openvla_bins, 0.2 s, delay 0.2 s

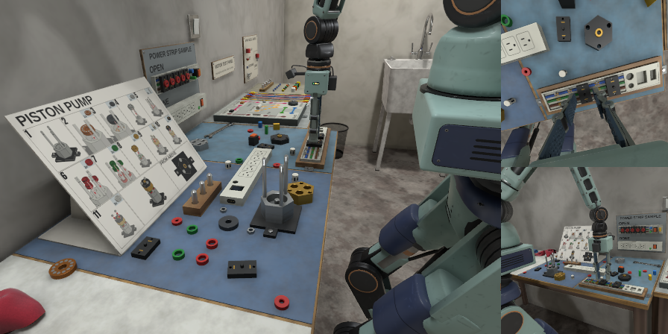R 192 -104 899, 3 90 44, 29 -43 86, 39. Base. Camera 368, -3 -90 -44

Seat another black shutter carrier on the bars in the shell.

93 118 134 125 145 128 73 128 128 128
